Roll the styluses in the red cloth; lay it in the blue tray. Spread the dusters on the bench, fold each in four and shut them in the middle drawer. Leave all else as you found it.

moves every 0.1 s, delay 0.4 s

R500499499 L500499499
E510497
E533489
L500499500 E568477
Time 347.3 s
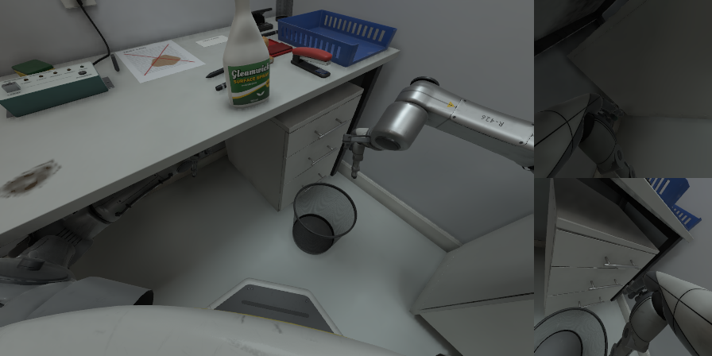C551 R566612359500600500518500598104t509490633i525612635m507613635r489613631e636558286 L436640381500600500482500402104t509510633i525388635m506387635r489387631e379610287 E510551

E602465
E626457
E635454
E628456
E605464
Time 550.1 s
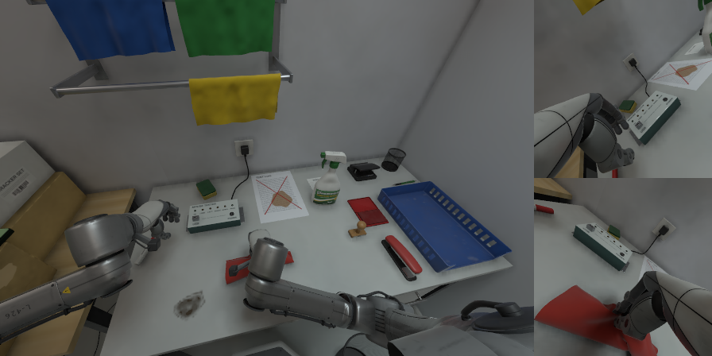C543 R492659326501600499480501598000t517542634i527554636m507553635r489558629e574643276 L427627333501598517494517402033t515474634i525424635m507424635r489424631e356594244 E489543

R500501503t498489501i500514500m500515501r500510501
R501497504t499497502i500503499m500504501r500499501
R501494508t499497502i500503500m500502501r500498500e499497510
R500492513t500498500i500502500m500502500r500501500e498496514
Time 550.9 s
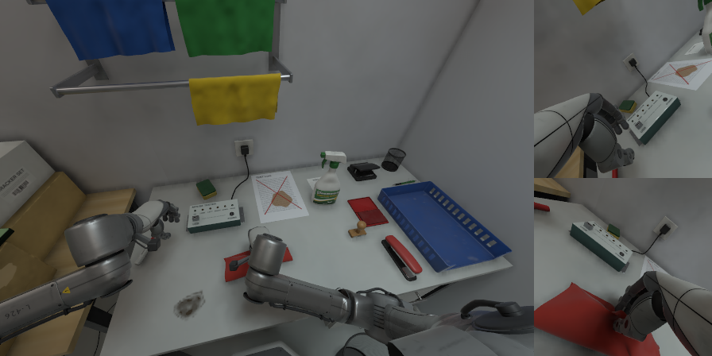C543 R491660330501600499479501598011t516537635i525564635m506564636r489564631e574642278 L427627333501598517494517402033t515474634i525424635m507424635r489424631e356593244 E489543

R521482509501495500500t499492500i500508500m500508500r500508500
R521482510501495500500
R520483510500496500500
R520483510500496500500
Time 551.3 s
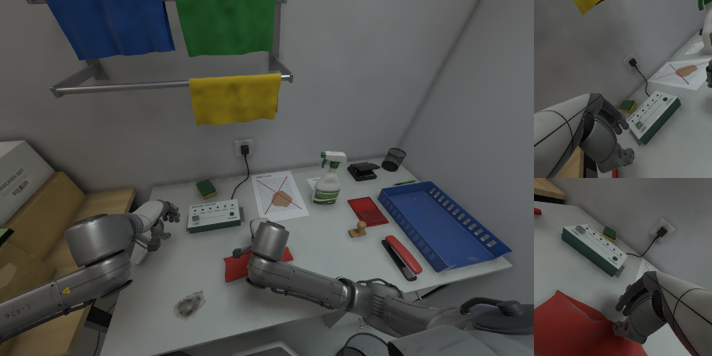C543 R494656335500600499478501597019t516533635i525568635m506568635r489569631e574640282 L427627333501598517494517402033t515474634i525424635m507424635r489424631e356593244 E489543

R520482509500495500500
R518484508500496500500
R511491504500498500500
hold
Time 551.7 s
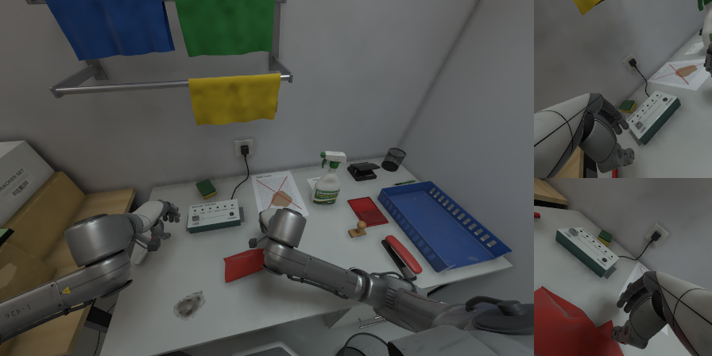C543 R501649340500600499471501596033t514526635i525575635m506576636r489576632e582637285 L427627333501598517494517402033t515474634i525424635m507424635r489424631e356594244 E489543

hold
hold
R501502501t500502500i500498500m500498500r500498500 L513507501498499500500t500499500i500502500m500502500r500502500
R501505503 L525515502497498500500t500498500i500501500m500501500
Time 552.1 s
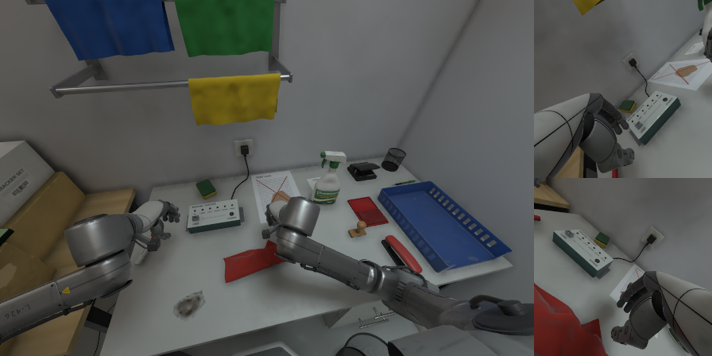C543 R507644342500600500467500594033t514526635i525576635m506576636r489576632e587634288 L427627332501598517494517402033t515474634i525424635m507424635r489424631e355593244 E489543

R502506504e504498501 L531520503496497500500t500492499i499504500m500502500
R502506504 L530520503496497500500t500499500i500501500
R501505503 L531519503496497500500t500497500i500502500m500502500
R500505503 L531519503496497501500t499503501i500499500m500500501
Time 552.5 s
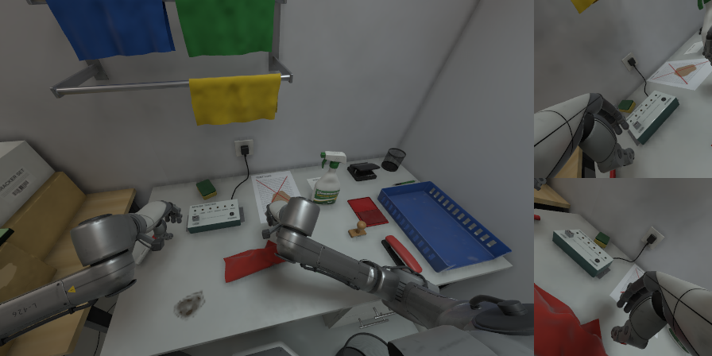C543 R507645343500600500467500594032t515527635i525575635m506575636r489575631e588634288 L430629333501599516495516401032t515473634i525425635m507425635r489425631e357595245 E489543

R500505503 L530519502496497501500m500499500
R500505504 L530519503496498500500m500499500e526517521
R501505503 L530519503496498500500e526516519
R501505503 L530519503496497500500e528516518
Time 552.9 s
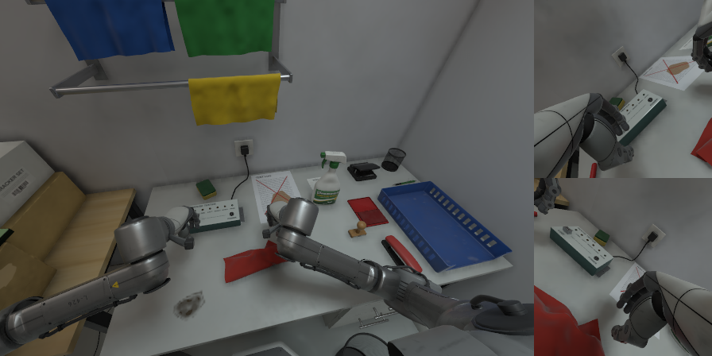C543 R507648345500600500467501594030t515528635i525574635m506574636r489574631e589633288 L442638334501599510500510401026t515470634i525427635m507427635r489426631e367606255 E489543

R501506503 L530519502496497500500e529516516
R500505503 L528518502497497500500e527514514
R500503502 L518511501498499500500
L507504500
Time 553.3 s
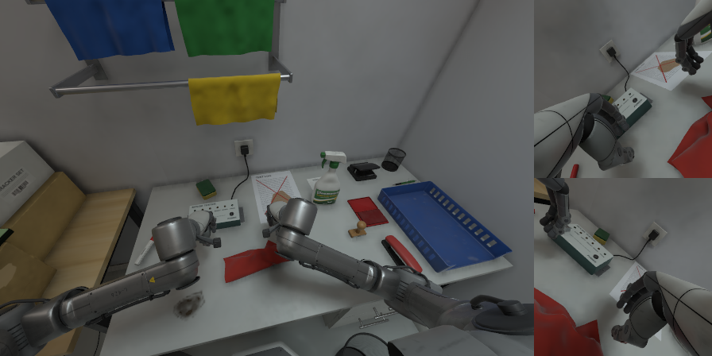C543 R507650346500600499467501594030t515528635i525574635m506574636r489574631e589633288 L454646335500600504503504400029t515472634i525426635m507426635r489426631e378614263 E489543

hold
hold
hold
hold
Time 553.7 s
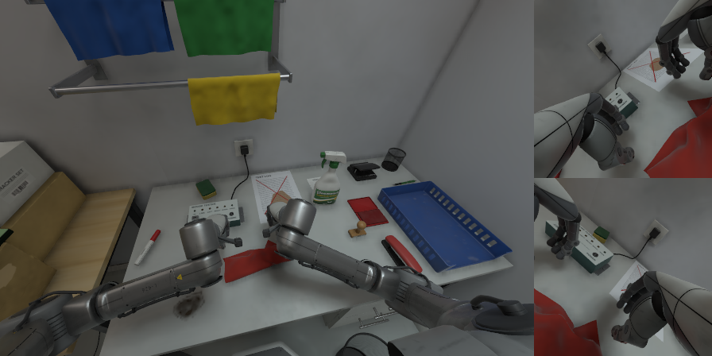C543 R507652347500600499467501594030t515528635i525574635m506574636r489574631e589633287 L463652336499600500506500400029t515472634i525426635m507426635r489426631e388620268 E489543

hold
L499499499
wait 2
L500500499
hold
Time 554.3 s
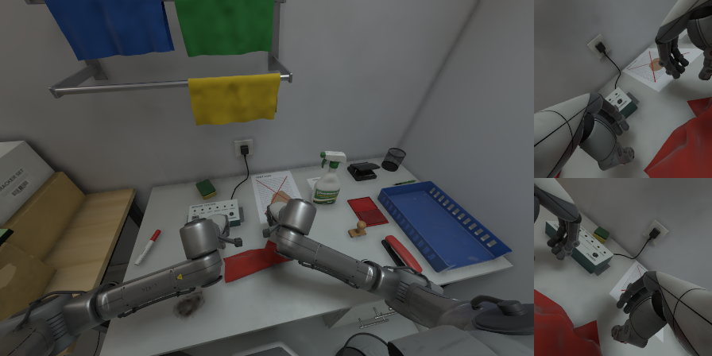C543 R507652348500600500467500594030t515528635i525574635m506574636r489574631e589633287 L463652336500600500506500400029t515472634i525426635m507426635r489426631e388620269 E489543

R500500496498499500500t500497500i500503500m500503500r500503500 L502501495498500500500t499504500i500497500m500497500r500496500
R499502491495498498500t499494500i500506500m500506500r500506500 L504503487495501500500t499507500i500493500m500493500r500493500
R499505487493498497500t499491500i500509500m500509500r500509500 L507504481492502500500t498510500i500490500m500490500r500490500
R499506486492498497500t498490499i500510500m500510500r500510500 L508505480491502500500t498510500i500490500m500490500r500490500
R500506486491498497500 L508505480491502499500r500494500
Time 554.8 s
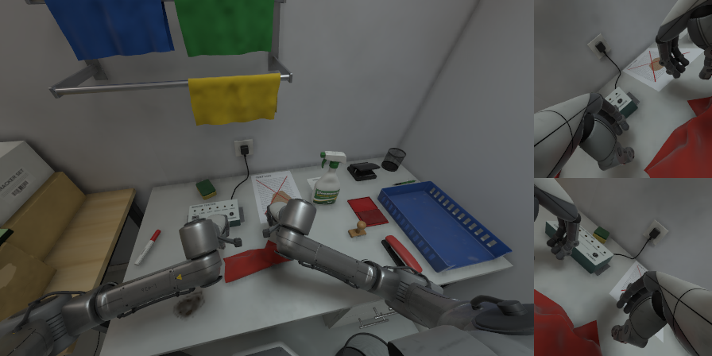C543 R507652347500600499467501594030t515528635i525574635m506574636r489574631e589633287 L463652336500600500506500400029t515472634i525426635m507426635r489426631e388620268 E489543

R500505486491497496500 L508506480490503499500
R500505486491497496500 L507505480490503500500
R500505485491498496500 L507505480491503500500
R500506488493498497500 L506506484493502500500
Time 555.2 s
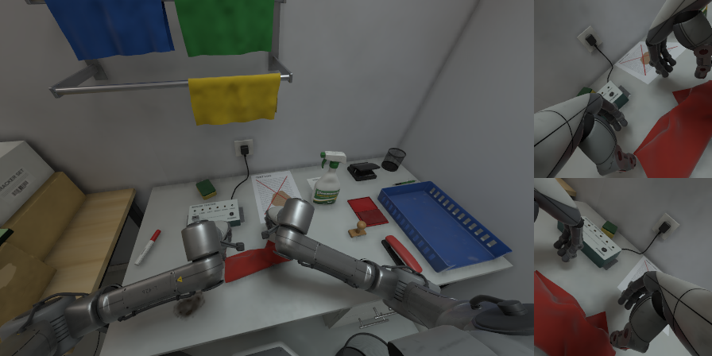C543 R507654342504599490464511593050t513518634i525584636m506585636r489585632e588634288 L465655329500599489504489401052t513483634i525415635m507415635r489414631e390621268 E489543

R500508494 L503508491
R500509498 L501509497e500500500
R500509499 L501510499
R500509499 L500509500
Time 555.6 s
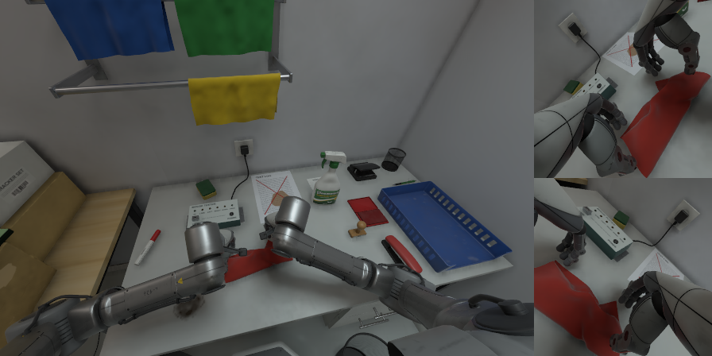C543 R507657336510597477462524589055t513515634i525586635m506587636r489587632e586634289 L468657320500597476500476403055t513485634i525413635m507413635r489413631e391623267 E489543

R500510499 L500509499
R500508499 L500507499
L500504499
hold
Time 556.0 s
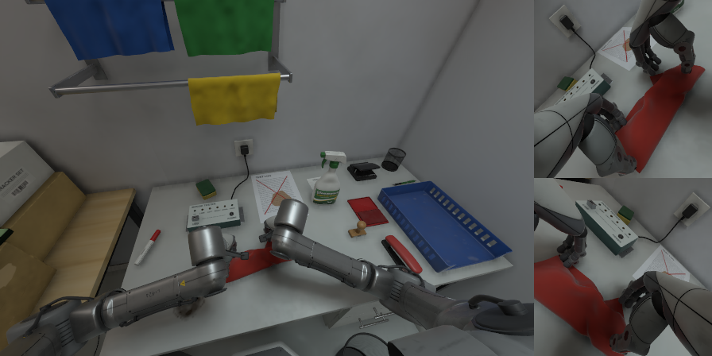C543 R507660335511597476462526589055t513515634i525586635m506587636r489587632e586634288 L469661319499597474499474403055t513485634i525413635m507413635r489413631e392623267 E489543

hold
L500500499499500500500
R500500499 L500501499
R500501499i499501500
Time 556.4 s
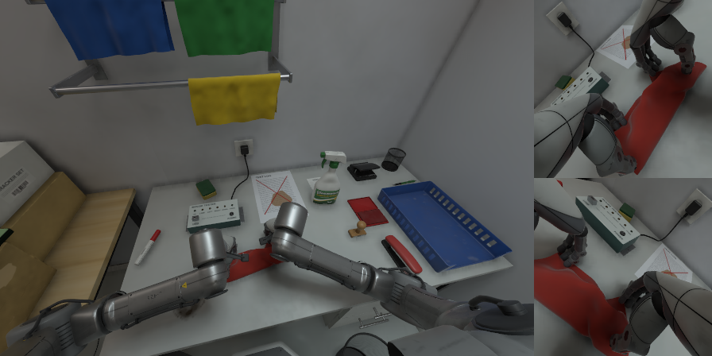C543 R507663336511597476462526589055t513515634i525586635m506587636r489587632e586635287 L469663319499597475499475403055t513485634i525414635m507413635r489413631e392624266 E489543

R500502499 Li501499501
R501502501 L499500500i501498501
R502502504i500502500 L498501504
R504501507 L498501508
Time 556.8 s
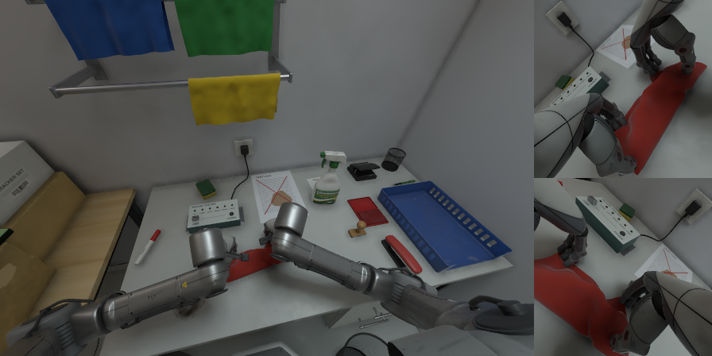C543 R507663336510597476462526589055t513515634i525586635m506587636r489587632e586635287 L469663319500597474499474403055t513485634i525414635m507413635r489413631e392624266 E489543

R504501508i500504500 L497501509
R504501508 L497500509i500496500
R504501508 L497500509i500495500
R504501508i501505501 L497500510i500494500
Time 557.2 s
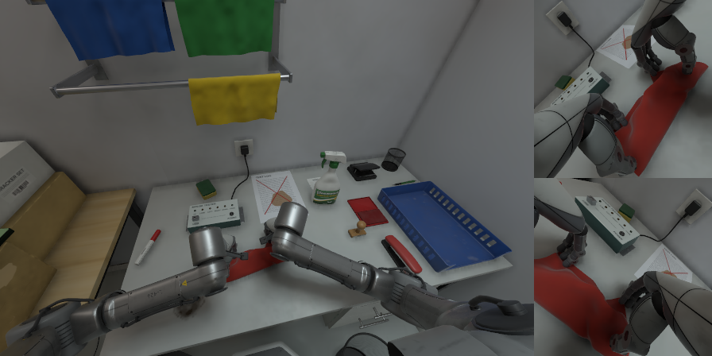C543 R507663337510597477461526589054t513515634i524584635m506586636r489587632e586635287 L468663321500597474499474403054t513485634i525416636m507413635r489413631e392624266 E489543

R504501508 L497500509
R504501508i501505501 L497500509
R504502507 L497500509
R504502507i500505501 L497500509i499495500
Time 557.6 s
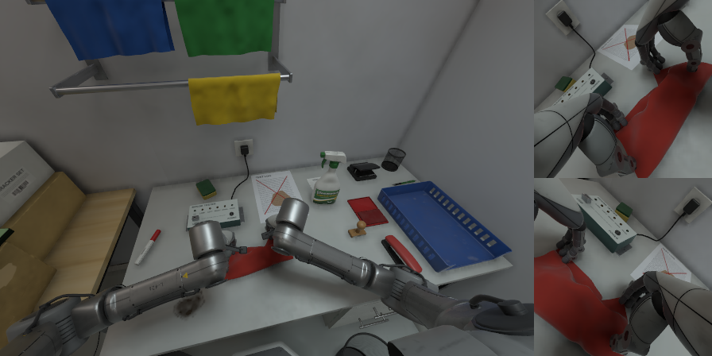C543 R508663340510597476461526589054t513515634i524585635m506586635r489587632e587634289 L467663324500597474499474403055t513485634i525415635m507413635r489413631e392623268 E489543

R504501508i500506500 L497500509
R503501507 L497500508
Ri499506500
Li500497501
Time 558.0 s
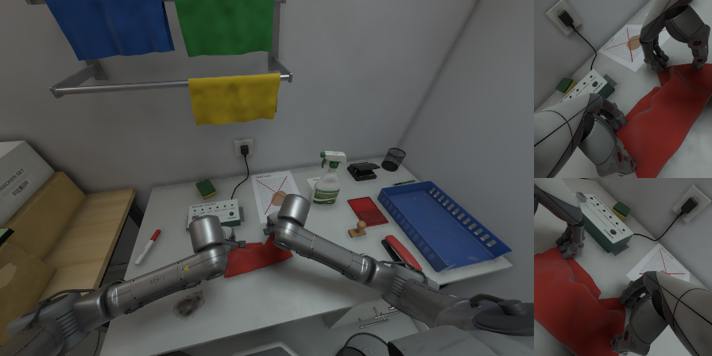C543 R509663343510597476461526589054t513515634i525585635m506586636r489587632e588633290 L466663328500597474499474403056t513485634i525413635m507413635r489413631e392622270 E489543

hold
Ri500505500 Li501498500
R501502500501501500500t501503500i500498500m500496500r500496500 L500502500502499500500t501496500i501502500m500503500r500504500
R501503500504501502500t501507500i500493500m500493500r500493500 L500503501505498500500t501493500i501507500m500507500r500507500
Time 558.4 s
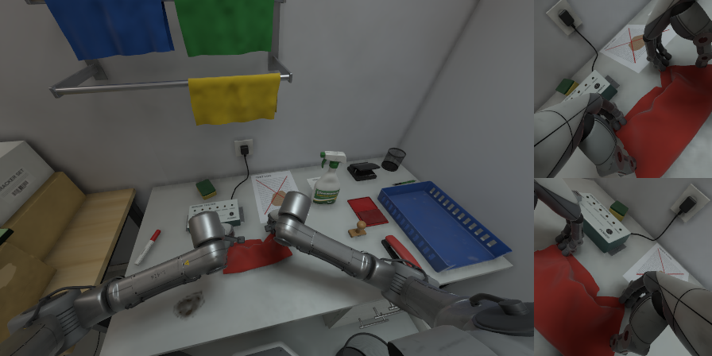C543 R510663346510597477461526589055t513515634i525587635m506586636r489587632e588632291 L465663331500597474499474403056t513485634i524412635m507413635r489413631e391621271 E489543

R500504500507501503500t502510501i500490500m500490500r500490500 L501503500508498500500t502490500i500509500m500510500r500510500
R500503499508501503500t501509501i500490500m500495500r500495500 L501503500509498501500t501496500i500506500m500505500r500505500
R500503499508502503500t500503500i500495500m500495500r500495500 L501502500509498501500t501496500i500506500m500505500r500505500
R500503500509502503500i501500500m500499500 L501502501510497500500t500500499i500501500m499500500
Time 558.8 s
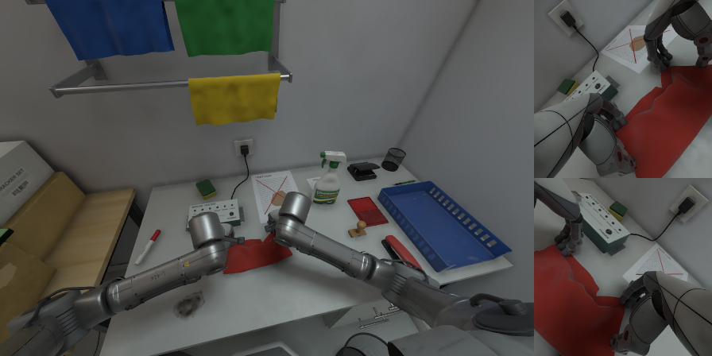C543 R510663346509597478462524589052t513516634i525586635m506584636r489585632e588632291 L465663331500597476500476403053t513483634i525414636m507415635r489415631e392621270 E489543

R499503500509501503500t501510498i500495499m500495499r500494500 L501503501510497500500t500494499i500504500m500502500r500505500
R499502500509501503500t502519495i499492498m500494498r500494500 L501503501510498500500t500499500i500502500r500501500
R500502500507501503500t501518495i499491498 L501502501507498500500m500501500r500501500
R500501500t500508498i500495499m500496499r500496500 Lt500494499i500504499m500503499r500503500
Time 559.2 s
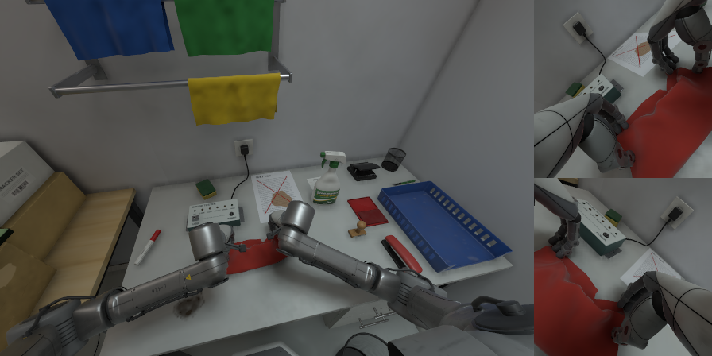C543 R510665347504599489463512592034t514525634i524575635m506576636r489577632e590634285 L466664332500599488503488401037t514476634i525424636m507423635r489423631e392623267 E489543

Rt498498502i500500501m500499501 L500500500501500500500t501487497i499507498m500505499r500505500
Rt497484504i501508502m500505501r500505500 Lt501489498i499506499m500504499
Ri501509502m500505501 L500500499t500497500i500502500m500502500r500503500
Rt498489502i501510502 Lt499503501r500503500
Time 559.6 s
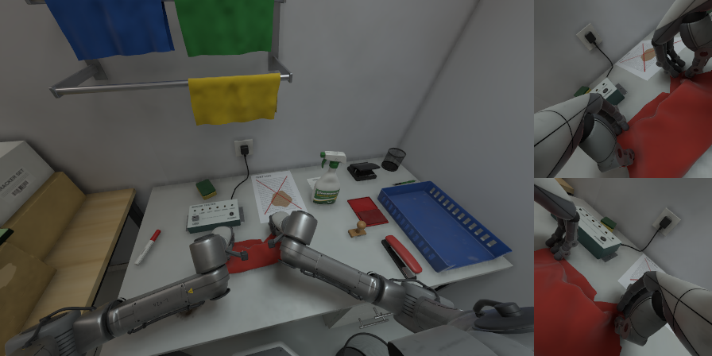C543 R509666347500600499464501593010t518542630i524567633m506570634r489570632e592636280 L466665333500600500507500400032t514474634i525427635m506424635r489426631e392626262 E489543

Rt499493501i501508501 Lm500501501r500503500
R500499499t499495501i501507501 Lt499503501
Lr500502500
Ri500504501 Lm500501500
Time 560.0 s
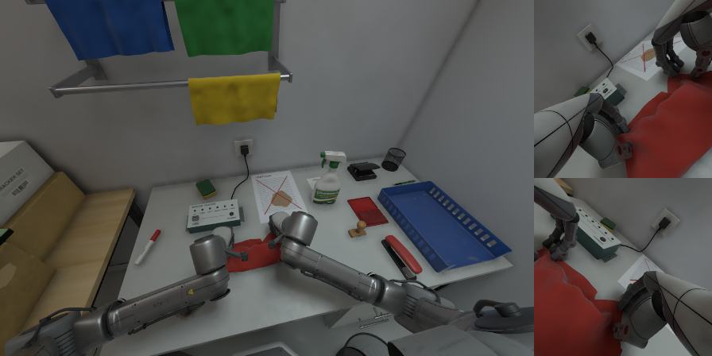C543 R509666347500600500464500593026t515530633i525571635m506574635r489574632e592636279 L466666333500600500506500400018t516464632i524433634m507428634r489431631e392626262 E489543

Rt500497500 Lt499500501i500500501
Ri500501501 Lm500501500r500501500
Rt500498500 Li500501500r500501500
Li500502500m500502500r500502500
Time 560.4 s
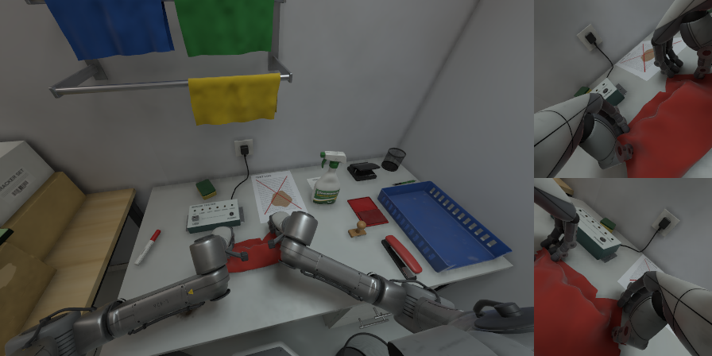C543 R509665347500600500464500593034t514526634i525577636m506574635r489575632e592636279 L466665333500600500506500400020t516467633i524432634m507430635r489435631e392626262 E489543

Rt500501500i500499500 Lr500502500
R500501500t500502500
R500502500t500503500 Lm500501500r500502500
Ri500499500 L500501499
L500502499
R501503499t500502500
Ri500499499
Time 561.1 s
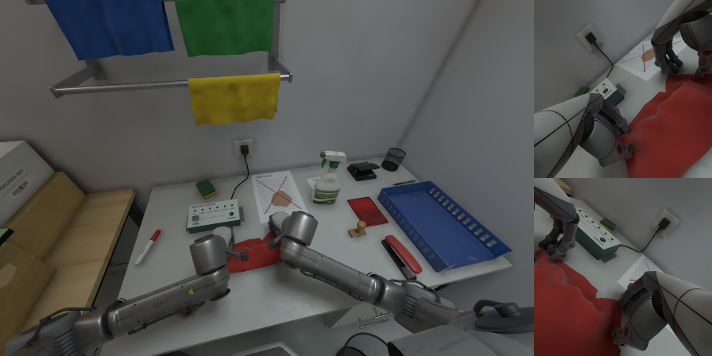C543 R509665348500600500464500593034t514525634i525577636m506574635r489575632e592636280 L466665333500600500506500400017t516466634i524434635m506432635r489437631e392626262 E489543

Ri500498499
hold
hold
Rt501503500i500498500m500498500r500497500 Lt500498500i500502500m500501500
Rt501505500i500496500m500496500r500494500 Lt501488497i499507498m500504499
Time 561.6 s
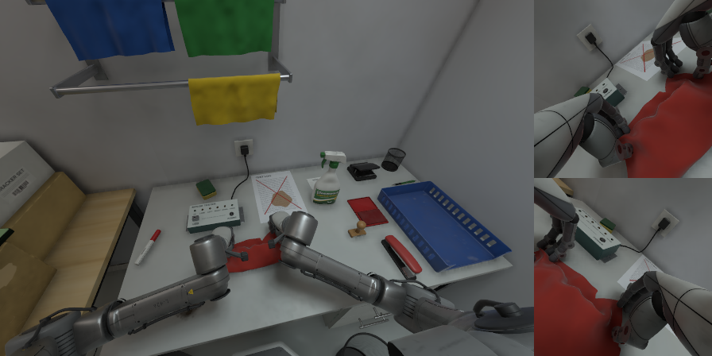C543 R509665348500600500464500593032t515526634i525576635m506574635r489575632e592636280 L466665333500600500506500400016t516466634i524434635m506432635r489439631e392626262 E489543

Lt502478492i499513495m500507497
Rt501506500i500496500m500496500r500494500 Lt503474489i498515494m500509497r500501500
Ri500496500m500496500r500494500 Lt501481492r500502500
R500502499t500501499i500496500m500496500r500494500 L500501500t501482492
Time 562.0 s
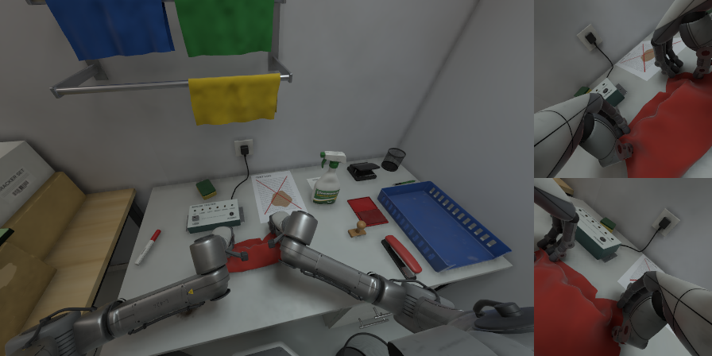C543 R509665348500600499464501593030t515527634i525574635m506573635r489573632e592636280 L466665333500600500506500400015t516465634i524435635m506433635r489439631e392626262 E489543

Ri500496500m500496500r500494500 Lt501481492i499512496m499506498r500502500
Ri500496500m500496500r500494500 Lt501481492i499513496
Ri500496500m500496500r500494500 Lt501480491i498514495r500502500
R500503499i500496500m500496500r500494500 L500502499t502479491i498514495m500507498
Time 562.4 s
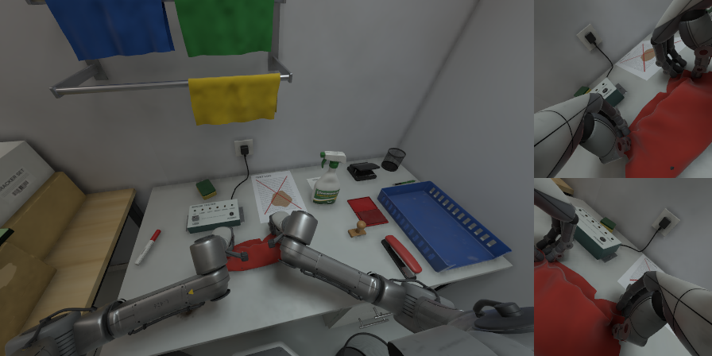C543 R509665348500600499464501593022t515530635i525568635m506568635r489565632e592636280 L466666333500600500506500400000t518455631i524440634m507438634r489440631e392627262 E489543

Ri500496500m500496500r500494499 Lt502479491r500502500
Ri500496500m500496500r500494499 Lt502478490i498514494
Ri500496500m500496500 L500501499t502478490i498515494m500507497
Ri500496500m500496500 Lt502478490r500501500
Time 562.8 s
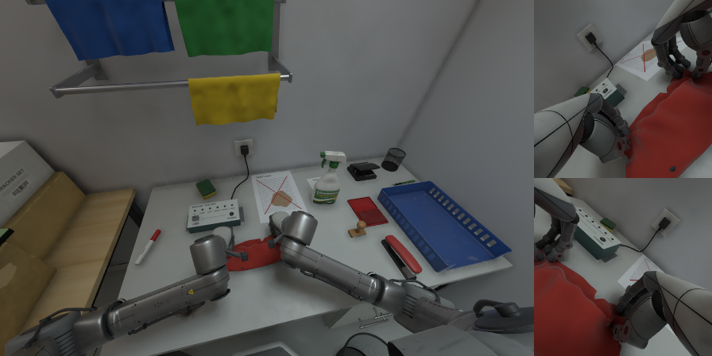C543 R509665348500600500464500593018t515529634i525564635m506563635r489558632e592636280 L466666334500600500506500400000t518455632i524441634m506439634r489442632e392627262 E489543

R500502499i500496500m500495500 Lt502478490
Ri500496500m500495500 L500502499t502477490m500508497
Ri500496500m500495500 Lt502477490
Ri500496500 L500501499t502477490r500501500
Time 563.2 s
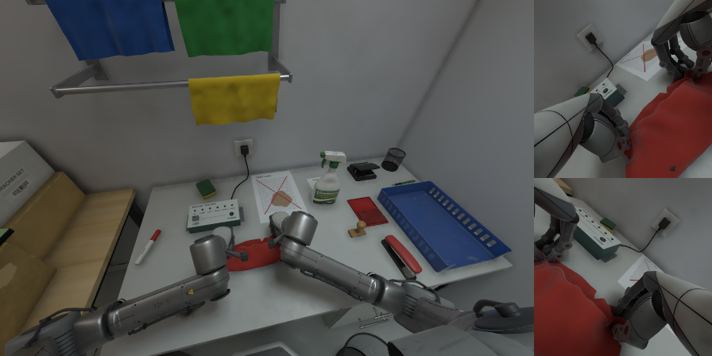C543 R509666348500600500464500593013t515529634i525559635m506558635r489551631e592636280 L466666334500600500506500400000t518456632i525441635m506439635r489443632e392627262 E489543

R500503499t501509499i499497499m500498499 Lt502477490i496515494
Rt502521495i497492496m500495497 Lt502477490
Rt503531490i496487494m499492495 Lt502477489m499509496
Rt503530489i497489494m499491495 Lt502476489i496516493r500501500
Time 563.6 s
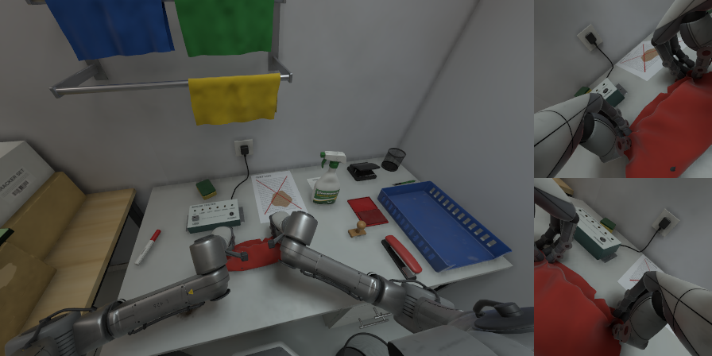C543 R509666348500600500464500593008t515529634i525554635m506553636r489551631e592636280 L466666334500600500506500400000t518456632i526441635m507439635r489444632e392627262 E489543

R500502500t503529489 Lt502476489
Rt503529489i497488494 Lt502476489
Rt503529489 Lt502476489i498517493
Rt503528489 Lt502476489
